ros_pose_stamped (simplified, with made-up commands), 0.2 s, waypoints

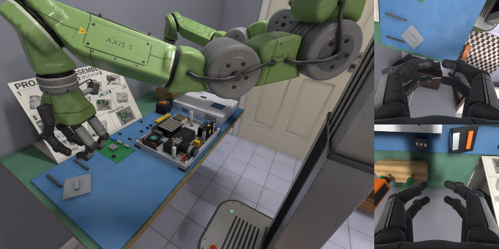R 703 -157 197, 30 2 -96, -7 100 0, 31, tips 18 -24 146, 18 23 146, -18 23 146, -18 -23 146. L 412 476 217, 0 0 -100, -96 -27 0, 16, tips 18 16 131, 18 -16 131, -18 -16 130, -18 16 130. Base. Camera 55 627 506, 43 -73 -53, -84 -54 6
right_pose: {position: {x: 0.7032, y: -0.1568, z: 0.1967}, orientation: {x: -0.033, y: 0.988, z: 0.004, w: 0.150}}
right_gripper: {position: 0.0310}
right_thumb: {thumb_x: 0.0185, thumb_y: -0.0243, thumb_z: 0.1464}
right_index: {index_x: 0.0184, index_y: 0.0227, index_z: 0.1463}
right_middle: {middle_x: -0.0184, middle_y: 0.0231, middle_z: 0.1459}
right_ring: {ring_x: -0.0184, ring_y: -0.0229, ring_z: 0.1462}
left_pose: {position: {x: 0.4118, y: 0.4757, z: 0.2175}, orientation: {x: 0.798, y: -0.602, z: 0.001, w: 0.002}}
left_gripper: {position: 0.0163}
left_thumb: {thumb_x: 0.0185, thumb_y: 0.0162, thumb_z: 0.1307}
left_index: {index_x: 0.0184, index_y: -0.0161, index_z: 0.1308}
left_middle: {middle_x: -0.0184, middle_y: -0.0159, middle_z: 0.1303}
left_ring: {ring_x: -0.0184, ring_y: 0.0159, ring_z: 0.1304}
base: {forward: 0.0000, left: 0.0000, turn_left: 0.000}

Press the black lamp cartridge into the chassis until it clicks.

right_pose: {position: {x: 0.6676, y: -0.1171, z: 0.1626}, orientation: {x: -0.055, y: 0.995, z: 0.005, w: 0.080}}
right_gripper: {position: 0.0236}
right_thumb: {thumb_x: 0.0185, thumb_y: -0.0203, thumb_z: 0.1454}
right_index: {index_x: 0.0184, index_y: 0.0167, index_z: 0.1453}
right_middle: {middle_x: -0.0184, middle_y: 0.0181, middle_z: 0.1449}
right_ring: {ring_x: -0.0184, ring_y: -0.0169, ring_z: 0.1452}
left_pose: {position: {x: 0.4114, y: 0.4755, z: 0.2178}, orientation: {x: 0.798, y: -0.602, z: 0.001, w: 0.002}}
left_gripper: {position: 0.0162}
left_thumb: {thumb_x: 0.0184, thumb_y: 0.0161, thumb_z: 0.1301}
left_index: {index_x: 0.0184, index_y: -0.0162, index_z: 0.1307}
left_middle: {middle_x: -0.0184, middle_y: -0.0165, middle_z: 0.1302}
left_ring: {ring_x: -0.0184, ring_y: 0.0160, ring_z: 0.1304}
base: {forward: -0.0001, left: -0.0001, turn_left: 0.000}
